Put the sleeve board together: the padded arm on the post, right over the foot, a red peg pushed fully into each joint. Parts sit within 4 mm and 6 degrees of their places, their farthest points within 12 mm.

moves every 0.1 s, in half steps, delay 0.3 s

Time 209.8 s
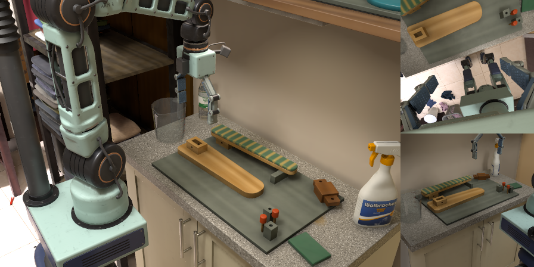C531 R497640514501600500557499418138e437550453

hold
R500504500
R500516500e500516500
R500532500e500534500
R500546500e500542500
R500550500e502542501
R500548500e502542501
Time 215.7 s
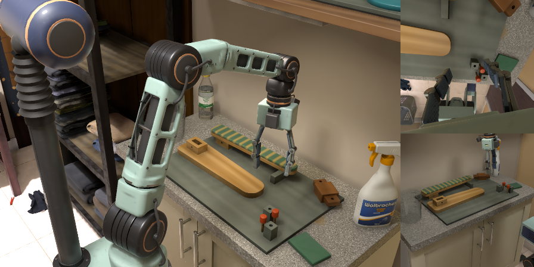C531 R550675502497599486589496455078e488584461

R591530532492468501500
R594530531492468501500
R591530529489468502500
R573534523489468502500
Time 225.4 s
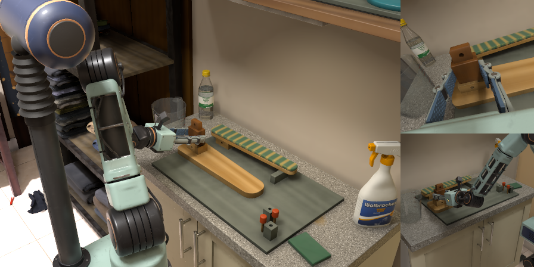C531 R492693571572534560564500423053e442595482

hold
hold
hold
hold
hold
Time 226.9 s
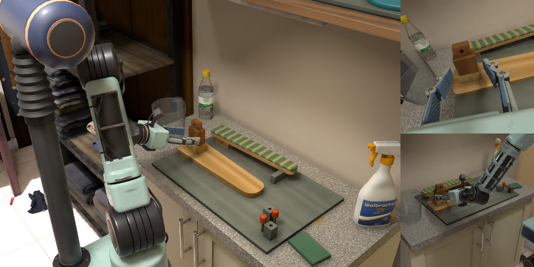C531 R485689564569541559565498424074e444588473

R531476463472496524500
R536478459472496524500
R541484453470494523500
R545488447470494523500
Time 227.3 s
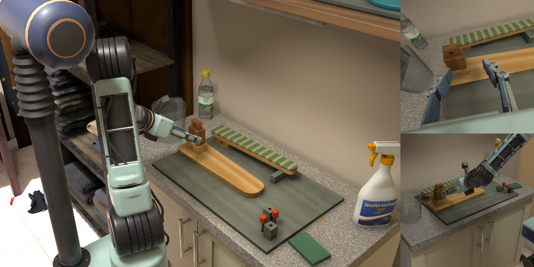C531 R488683556560562550568493427074e455579458

R551490439470496523500
R556494432470496523500
R559496432470494523500
R560498427470494523500
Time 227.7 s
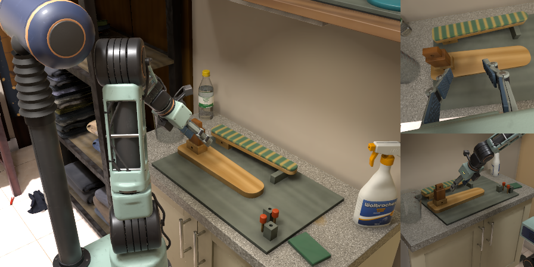C531 R497679546546580537572491431074e463576446

R563498427472494524500
R563498427473494522500
R563498427472494521500
R564498425470494523500
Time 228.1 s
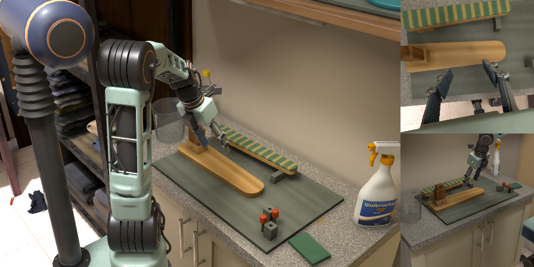C531 R511678531531593519576488436074e466575441

R566496427470496523500
R563498430472496521500
R558502433472494521500e533520563
R554506438472494521500
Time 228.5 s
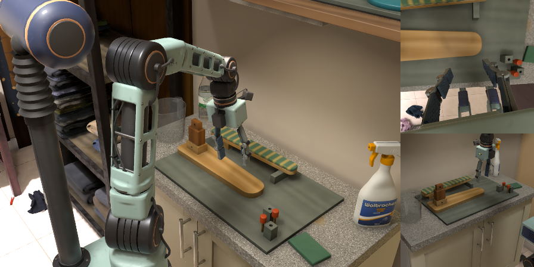C531 R523677517516599502580489441074e471576446

R548508446470494520500
R546512449470496520500
R538518456472496521500
R532522461472496521500
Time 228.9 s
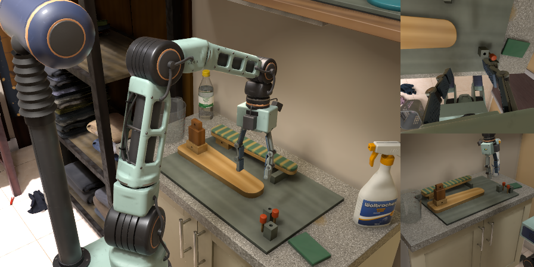C531 R537677501499598482584491446074e478580459

R528524466472494521500
R526524469472494521500
R522530474473496519500
R516534482477496517500
